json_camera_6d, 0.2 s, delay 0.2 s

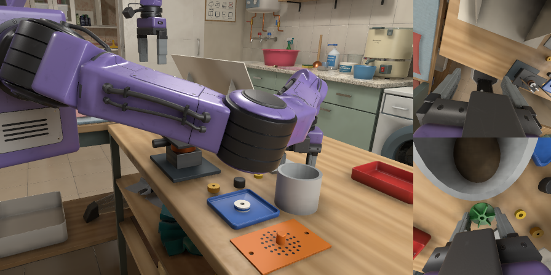R 211 94 742, -2 95 31, -99 -6 10, 56. L -172 -249 977, -2 95 31, 68 24 -70, 94. Base. Camera 328, 2 -95 -31
{"right": {"position": [0.211, 0.094, 0.742], "rotation": [-0.115, 0.307, -0.945, -0.993, -0.059, 0.102], "gripper": 0.056}, "left": {"position": [-0.172, -0.249, 0.977], "rotation": [0.736, -0.193, 0.649, 0.676, 0.243, -0.695], "gripper": 0.094}, "base": [0.000, 0.000, 0.000]}

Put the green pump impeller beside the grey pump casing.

{"right": {"position": [0.210, 0.095, 0.743], "rotation": [-0.115, 0.307, -0.945, -0.993, -0.058, 0.102], "gripper": 0.070}, "left": {"position": [-0.172, -0.249, 0.977], "rotation": [0.736, -0.192, 0.649, 0.676, 0.244, -0.695], "gripper": 0.094}, "base": [0.000, 0.000, 0.000]}
